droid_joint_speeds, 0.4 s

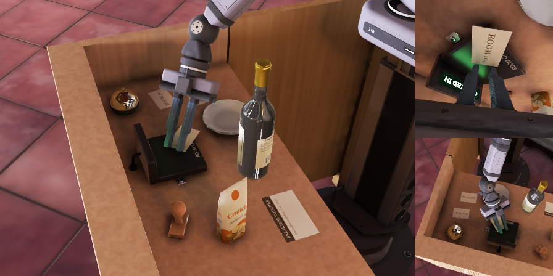R joints 23 66 69 -123 -35 82, 686 -120 789, 52 30 -80, -49 87 1, 21. Torso joints 792. Camera 1130 620 1593, -43 -60 -67, -81 58 1

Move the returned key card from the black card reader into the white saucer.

[0.00, -0.02, 0.01, -0.01, 0.00, 0.02, 0.84, 0.000]
